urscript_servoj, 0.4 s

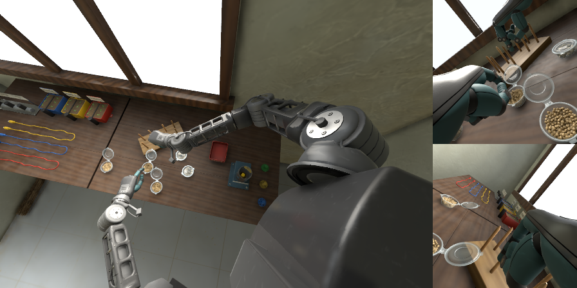R joints 30 37 -65 86 -21 -38 81, 602 -167 94, 40 4 -92, 91 11 40, 0, tips 21 44 80, 17 47 124, 6 44 74, -10 40 66. L joints 26 18 -45 69 66 -36 -46, 566 32 66, 13 -20 -97, -52 82 -24, 0, tips 33 -78 95, 29 -110 121, 6 -40 64, -10 -38 59. Torso joints 502. Base. Camera 186 -49 860, 17 -32 -93, -88 -47 0
servoj([0.5162, 0.6426, -1.1340, 1.5024, -0.3582, -0.6622, 1.4170]) # right
rq_move(255) # right
set_thumb([0.021, 0.044, 0.080]) # right
set_index([0.017, 0.047, 0.124]) # right
set_middle([0.006, 0.044, 0.074]) # right
set_ring([-0.010, 0.040, 0.066]) # right
servoj([0.4621, 0.3191, -0.7822, 1.2092, 1.1548, -0.6296, -0.8048]) # left
rq_move(255) # left
set_thumb([0.033, -0.078, 0.095]) # left
set_index([0.029, -0.110, 0.121]) # left
set_middle([0.006, -0.040, 0.064]) # left
set_ring([-0.010, -0.038, 0.059]) # left
set_torso([0.502])
set_base([0.000, 0.000, 0.0000])

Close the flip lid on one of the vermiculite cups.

servoj([0.4963, 0.6066, -1.1011, 1.4709, -0.4300, -0.6733, 1.4695]) # right
set_index([0.017, 0.049, 0.125]) # right
set_middle([0.006, 0.043, 0.074]) # right
servoj([0.4619, 0.3122, -0.7753, 1.1785, 1.1617, -0.6094, -0.8181]) # left
set_thumb([0.032, -0.079, 0.095]) # left
set_index([0.029, -0.109, 0.121]) # left
set_base([0.000, 0.000, 0.0001])
